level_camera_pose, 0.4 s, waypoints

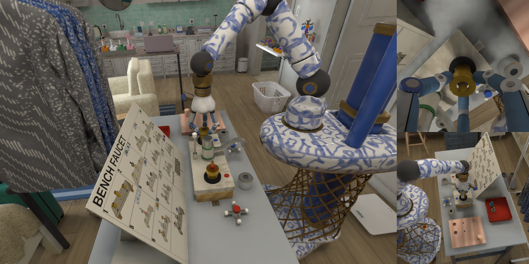R 5 419 643, 1 100 1, 91 -1 40, 34, tips 0 -25 146, 22 13 146, -21 13 146. Base. Camera 536, -2 56 83, 100 4 0
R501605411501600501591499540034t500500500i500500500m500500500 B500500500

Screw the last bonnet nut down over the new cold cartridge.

R501608411500600501591499540019t500513495i484491492m515491493
